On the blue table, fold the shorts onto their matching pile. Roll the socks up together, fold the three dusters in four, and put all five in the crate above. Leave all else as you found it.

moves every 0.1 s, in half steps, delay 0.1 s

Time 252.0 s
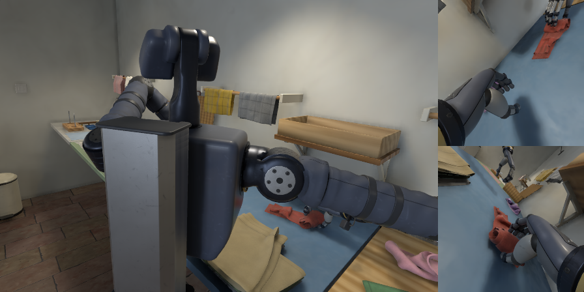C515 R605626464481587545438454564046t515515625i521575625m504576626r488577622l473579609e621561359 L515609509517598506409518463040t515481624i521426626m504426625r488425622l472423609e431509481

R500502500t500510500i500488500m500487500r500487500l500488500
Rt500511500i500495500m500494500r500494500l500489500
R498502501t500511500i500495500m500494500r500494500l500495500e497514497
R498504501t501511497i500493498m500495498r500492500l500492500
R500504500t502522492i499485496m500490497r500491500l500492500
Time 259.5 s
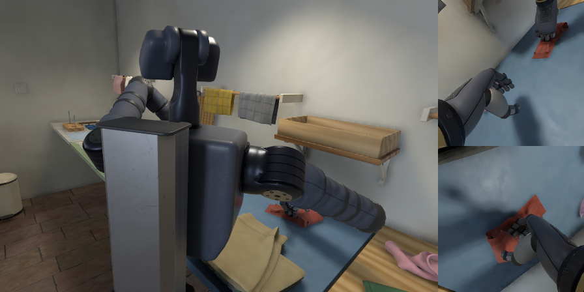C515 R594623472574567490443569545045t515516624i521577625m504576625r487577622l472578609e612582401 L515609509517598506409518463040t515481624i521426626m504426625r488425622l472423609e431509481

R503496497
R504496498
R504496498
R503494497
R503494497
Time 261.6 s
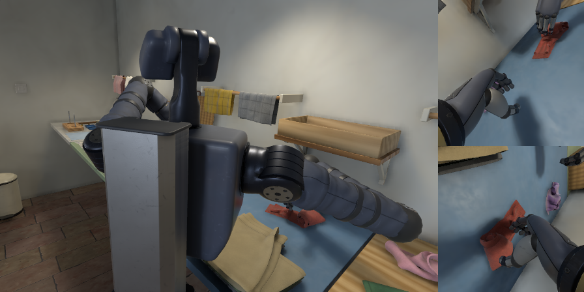C515 R593617470549586515427531560070t515504624i521589625m504589625r488590621l473590609e619573379 L515609509517598506409518463040t515481624i521426626m504426625r488425622l472423609e431509481

R506498493521502524500
R507498495517500525500
R507498495512498530500
R509498496511496530500
R509500496512498528500
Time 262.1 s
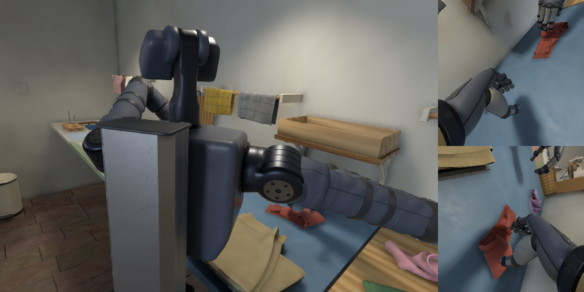C515 R594617470526592529422502562070t515504624i521589625m504589625r488590621l473591608e622562367 L515609509517598506409518463040t515481624i521426626m504426625r488425622l472423609e431509481

R507500497512498528500
R506500500509498527500
R506500500507498521500
R504502498507498517500
R502500499505500513500
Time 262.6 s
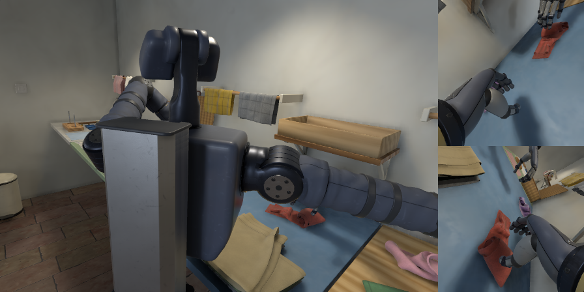C515 R595617470505593537423480560070t515504624i521589625m504589625r488590621l473591608e622558363 L515609509517598506409518463040t515481624i521426626m504426625r488425622l472423609e431509481

R502500499502500510500
hold
hold
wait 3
R497500499
hold
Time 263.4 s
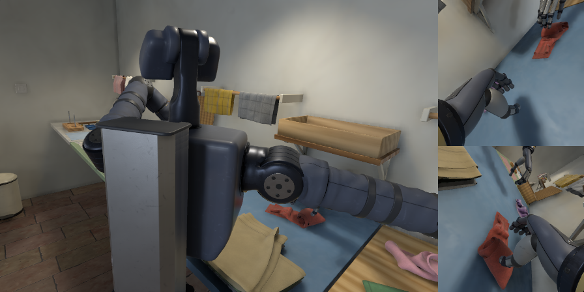C515 R595617469501593538424476560070t515504624i521589625m504589625r488590621l473591608e622558363 L515609509517598506409518463040t515481624i521426626m504426625r488425622l472423609e431509481

hold
hold
R507502495502500504500t500510500i500491500m500492500r500491500l500491501
R514504492504502509500t500505500i500498500m500499500r500494500l500495501
R521506489507506512500t501516500i500493500m500496500r500494500l500496500
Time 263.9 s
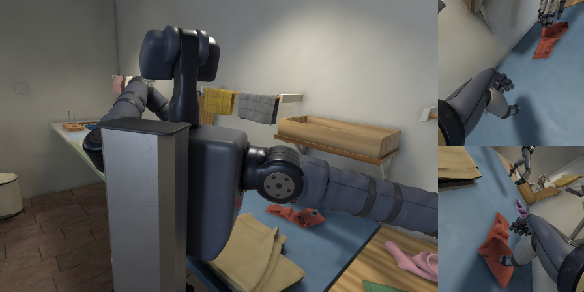C515 R596617469498592539425473560059t515510624i521584625m504585625r488584621l473585610e622557362 L515609509517598506409518463040t515481624i521426626m504426625r488425622l472423609e431509481

R528510484509508516500t500505500i500495500m500495500r500496500l500497500
R530512483509510520500t500504500i500495500m500495500r500495500
R529514486510510524500t499500500i500495500m500495500r500495500l500496500e495510483
R525518487512506523500t500502500i500498500m500499500e487550479
R520520490512502523500t501514498i500492499m500497499r500499500e479576476
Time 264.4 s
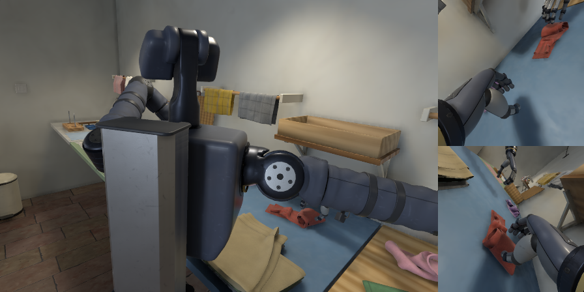C515 R603621465484586548437454562048t515516624i521578625m504580625r488578621l473580609e620559357 L515609509517598506409518463040t515481624i521426626m504426625r488425622l472423609e431509481

R513522495510500524500t500500501i500499500m500497500e475588487
R506524498509496522500t500505500i500496500e474582496
R500518500507494517500t499493501i500503501e477564503
R498512501504496509500i500502500e483546505
R498506501502498504500t500495500e490522502
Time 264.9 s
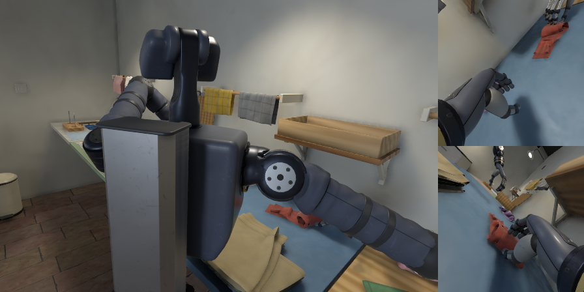C515 R604625464468578554445439556043t515519624i521576626m504577625r488578621l473580609e614578356 L515609509517598506409518463040t515481624i521426626m504426625r488425622l472423609e431509481

R499502498501500502500e498506501
hold
R500500500
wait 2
R498502501t500505500i500495500m500495500r500495500l500496500
R498504501e494512500
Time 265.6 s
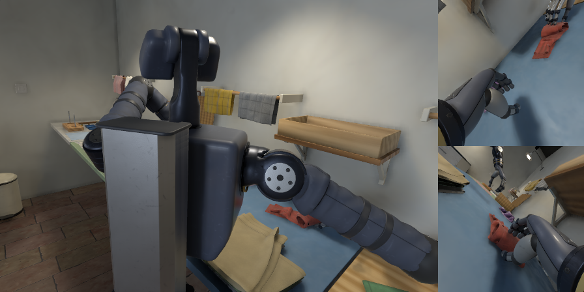C515 R604626464468578554445438556044t515517624i521576625m504576625r488577622l473580609e614579356 L515609509517598506409518463040t515481624i521426626m504426625r488425622l472423609e431509481

R500504500t500505500i500495500m500495500r500495500l500496500e491518499
R500502500t500504500i500495500m500495500r500495500l500496500e493516499
R500504500t500504500i500495500m500495500r500495500l500496500e494514500
R498504501t500504500i500495500m500495500r500495500l500496500e492514501
R498504501t500504500i500495500m500495500r500495500l500496500e492514501
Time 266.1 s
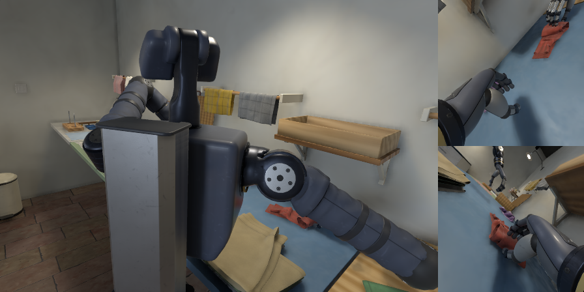C515 R604627465468578554445438556029t515524624i521568625m504568625r488569622l473573609e612583356 L515608509516598506409518463040t515481624i521426626m504426625r488425622l472423609e431509481

R498504501501500502500t500504500i500495500m500495500r500495500l500496500e492516501
R500502500t500504500i500495500m500495500r500495500l500495500e492516501
R500504500t500505500i500495500m500495500r500495500l500495500e492514501
R498504501t500505500i500495500m500495500r500495500l500495500e492514501
R498504501t500505500i500495500m500495500r500495500l500494500e492514501
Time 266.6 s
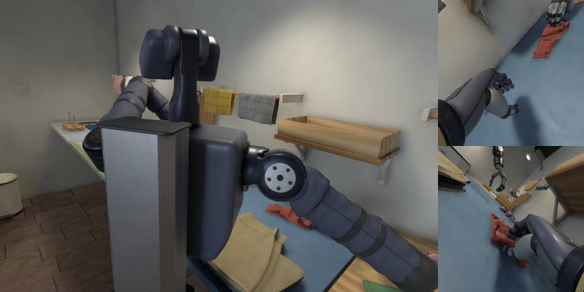C515 R604628465467577554446437556016t515530625i521561626m504561625r488561622l472566609e609587356 L515608509517598506409518463040t515481624i521426626m504426625r488425622l472423609e431509481

R498504501t500505500i500495500m500495500r500495500l500494500e494510502
R500504500t500505500l500494500e496506502
R500504500t500505500
R498506501t501512496i500491497m500495498r500494500l500493500
Rt502522492i499485495m500492497r500493500l500493500
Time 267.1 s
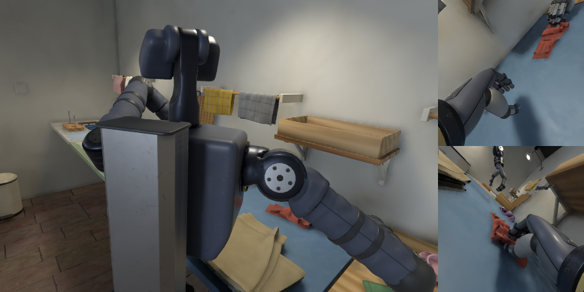C515 R604629465467577554446437556008t515535625i521558626m504558626r488556622l472557610e608589356 L515608509517598506409518463040t515481624i521426626m504426625r488425622l472423609e431509481

hold
Rt501516494i499488496
Rt501513495i499490496m501494497
Rt501511497i500491497m501495498l500499500
Rt501509497i500492497m501496498r500498499
Rt501508498i500493498
R500504500498500501500t500507498
Ri499494498m500496499
Rt500506498
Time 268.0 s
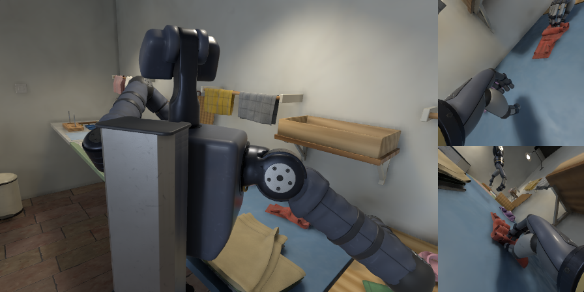C515 R604629465467577554446437556007t515535624i521558626m504557626r487551622l472551610e608589357 L515608509517598506409518463040t515481624i521426626m504426625r488425622l472423609e431509481

R500502500t500505499m500497499
R498500501498500496500
R498498501495502493500i500495499
R496494502494502490500t500505499
R494488502493502488500
R493484505491504484500t500505499r500498500
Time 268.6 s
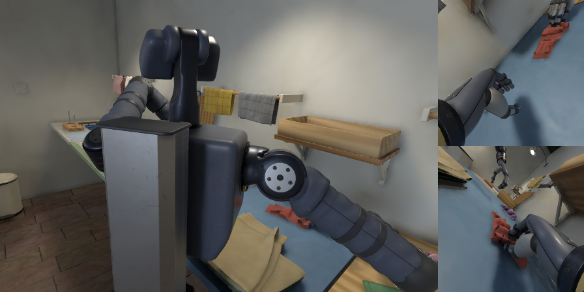C515 R603627465473582551442444559008t515533625i521556626m504556626r487550622l472551609e611584355 L515609509516598506409518463040t515481624i521426626m504426625r488425622l472423609e431509481

R492482506490504480500
R490480506486504478500t500505499
R489480509485504476500l500499500e535420511
R485480511487502473500e534414518
R485482511488498472500e527426528
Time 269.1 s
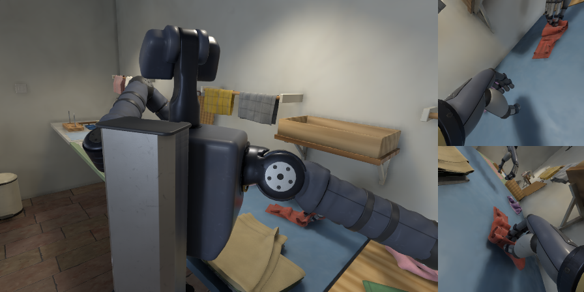C515 R601623467494591541434466567008t515533625i521556626m504556626r487549622l472550610e619566357 L515609509516598506409518463040t515481624i521426626m504426625r488425622l472423609e431509481

R485482511488496472500e517450525
R485484511488496472500t500505499
R483488511488494472500
R481490512488494472500
R482492514488496472500
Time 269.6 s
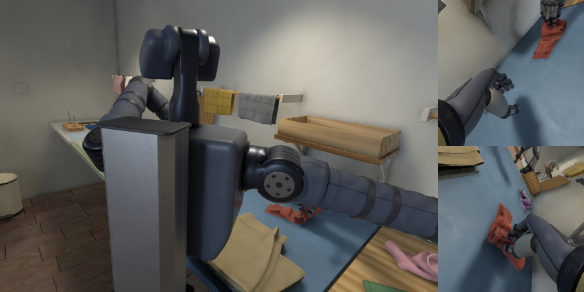C515 R597619470517594531425492566008t515533625i521556626m504555626r487549622l472550609e621562364 L515609509516598506409518463040t515481624i521426626m504426625r488425622l472423609e431509481

R482494514488496472500
R480494515488496472500
R479496517488496472500
R479500517485494474500
R479502517482494477500
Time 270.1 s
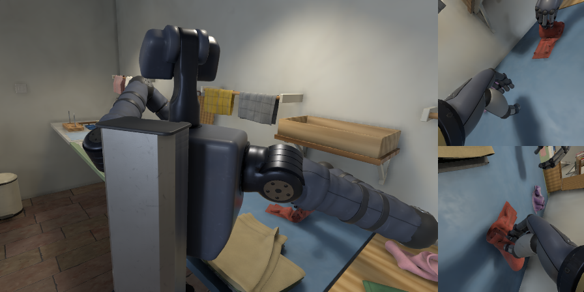C515 R593618474540589521424519562007t515533625i521555626m504555626r487549622l472550609e619574376 L515608509516598506409518463040t515481624i521426626m504426625r488425622l472423609e431509481

R477504518480494478500
R477506518480492478500
R477508518480492478500
R477512518480494478500
R477514518483496479500m500498500
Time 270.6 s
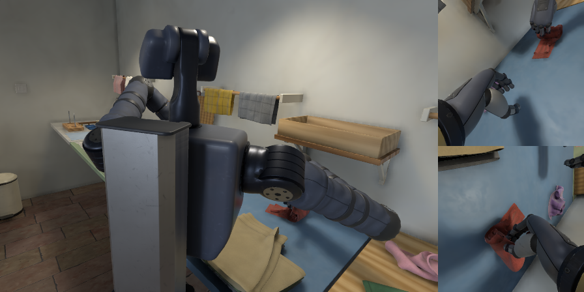C515 R588620478557582508427546551007t515533625i521555626m504555625r487548622l472550609e613582396 L515609509516598506409518463040t515481624i521426626m504426625r488425622l472423609e431509481

R481514517484496483500
R482514514488498486500
R485512511490500487500r500499500
R488510507492500490500
R490508506494500492500
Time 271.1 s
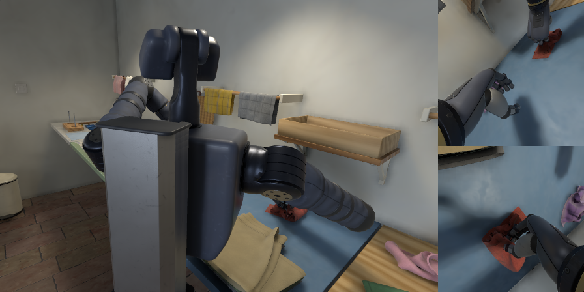C515 R584623481567574499434561544007t515533625i521555626m504555626r487548622l472550609e607585408 L515609509516598506409518463040t515481624i521426626m504426625r488425622l472423609e431509481

R492508506495502493500
R495506504
hold
hold
hold
hold
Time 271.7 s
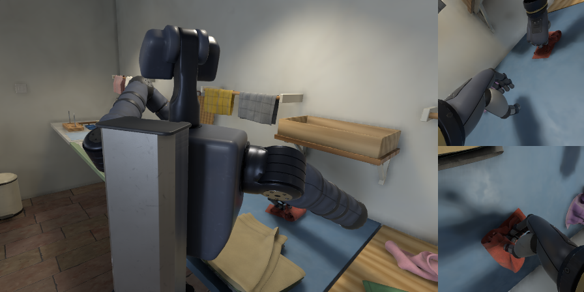C515 R583625482570572497436564543007t515533625i521555626m504555626r487548622l472550609e605586410 L515609509517598506409518463040t515481624i521426626m504426625r488425622l472423609e431509481

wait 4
R502498499
R504496498t500500499i500503500m500504500r500508501l499506501
R504496498t500493499i500512500m500512500r499518500l499517501
R503496497t500490499i500518500m500511499r500520501l501521500
R503496497t500490499i500513499m500512499r501513499l501515499
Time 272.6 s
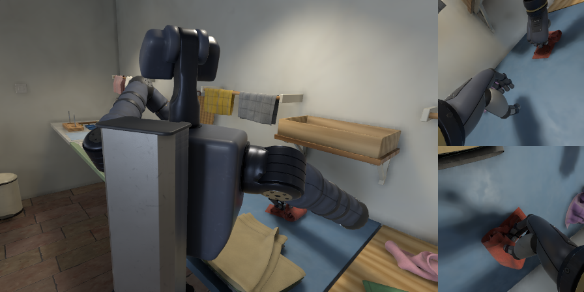C515 R583624482570572497436564543021t515528625i521565626m504564626r486563622l471564611e606586410 L515609509517598506409518463040t515481624i521426626m504426625r488425622l472423609e431509481

R505496496t500494500m500508500r501509499l501506499
R506496498m500505500l500505499
R504496498
R503496497
R503496497
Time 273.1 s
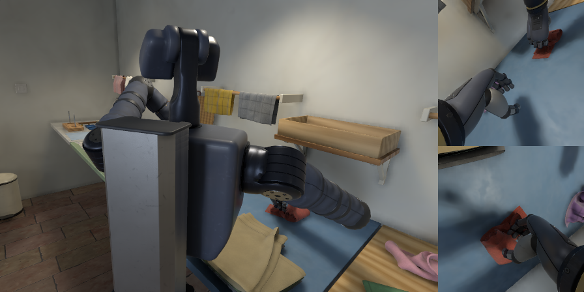C515 R585623481570572497436564543034t515522625i521572625m504571625r487572621l472574609e607585409 L515609509517598506409518463040t515481624i521426626m504426625r488425622l472423609e431509481

R503496497
R503496497
hold
hold
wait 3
R496498502502498499500t500492500i500508500m500508500r500508500l501508500
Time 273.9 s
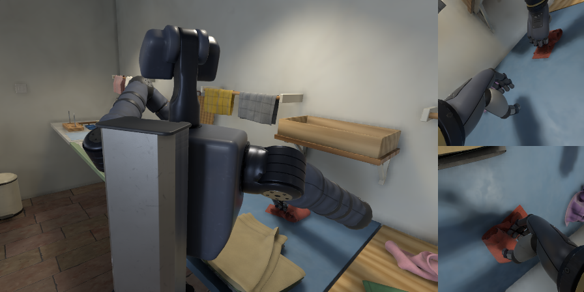C515 R585622481570572497436564543035t515522625i521572625m504571625r487572621l472574609e607585408 L515609509517598506409518463040t515481624i521426626m504426625r488425622l472423609e431509481

R491496504505498502500
R484492504509496505500r500507500
R483488505512496508500
R484486504516498513500
R490486502517500519500
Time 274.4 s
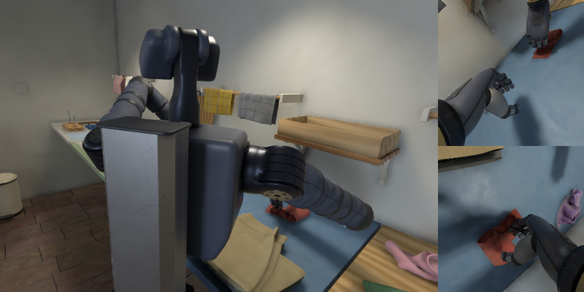C515 R582620482566575505432557546050t515514625i521579625m504579625r487580621l473582609e608585407 L515609509517598506409518463040t515481624i521426626m504426625r488425622l472423609e431509481

R497488497518502523500
R502488495519502525500
R508488492519502525500
R511490491518500523500
R515492489516500523500
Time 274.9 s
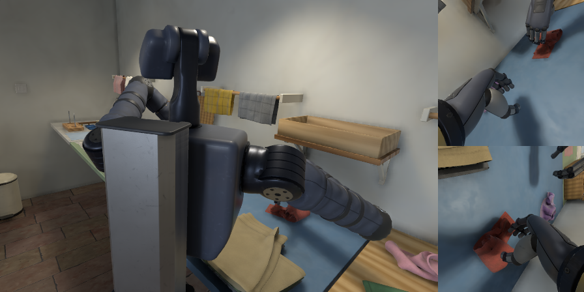C515 R581617481547586520422530555050t515514625i521580625m504579625r487580621l473582609e613583392 L515609509517598506409518463040t515481624i521426626m504426625r488425622l472423609e431509481

R517494489513500527500
R518496490512498528500
R518498490510498528500
R520498490511498530500
R521498489511498530500
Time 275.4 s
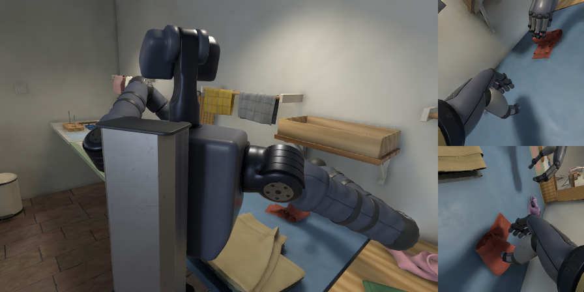C515 R585616479522593530417502556050t515514625i521580625m504579625r487580621l473582609e617578378 L515609509517598506409518463040t515481624i521426626m504426625r488425622l472423609e431509481

R521500489510498528500
R520502490509498527500
R518502490508498525500
R518502490507498523500
R514502492507500521500
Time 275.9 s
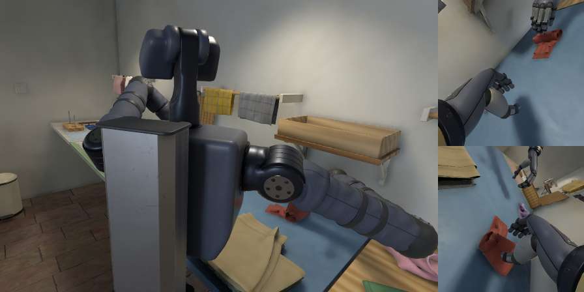C515 R590616476498592538419476553050t515514625i521580625m504579625r487580621l473582609e618576369 L515609509517598506409518463040t515481624i521426626m504426625r488425622l472423609e431509481

R510504494505500517500
R508502494503498512500
R506500498501498508500
R502500499
hold
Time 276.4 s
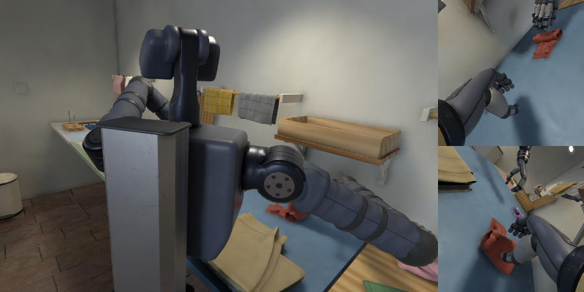C515 R591616476488590541422466552050t515514625i521580625m504579625r487580621l473582609e616579367 L515609509517598506409518463040t515481624i521426626m504426625r488425622l472423609e431509481

hold
hold
R504506498502502506500t500501500i500499500m500499500r500499500l500499500
R507514497504504514500
R511522495507504521500
R515526494508504525500
